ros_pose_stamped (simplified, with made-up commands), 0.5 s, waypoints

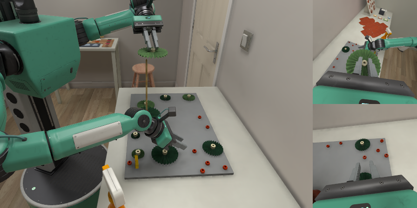R 759 -131 77, 64 41 -65, 53 -85 0, 28. L 589 23 372, 45 -61 -65, -81 -59 0, 17. Base. Camera 829 -668 591, -25 80 -55, 95 32 2
right_pose: {position: {x: 0.7591, y: -0.1313, z: 0.0771}, orientation: {x: -0.873, y: -0.250, z: -0.403, w: 0.117}}
right_gripper: {position: 0.0282}
left_pose: {position: {x: 0.5891, y: 0.0228, z: 0.3716}, orientation: {x: 0.809, y: -0.410, z: 0.376, w: 0.189}}
left_gripper: {position: 0.0167}
base: {forward: 0.0000, left: 0.0000, turn_left: 0.000}

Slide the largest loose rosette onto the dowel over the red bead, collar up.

right_pose: {position: {x: 0.8234, y: -0.1589, z: 0.0653}, orientation: {x: -0.884, y: -0.197, z: -0.413, w: 0.092}}
left_pose: {position: {x: 0.5715, y: 0.0009, z: 0.3651}, orientation: {x: 0.804, y: -0.421, z: 0.372, w: 0.195}}
left_gripper: {position: 0.0162}
base: {forward: 0.0001, left: -0.0002, turn_left: 0.000}
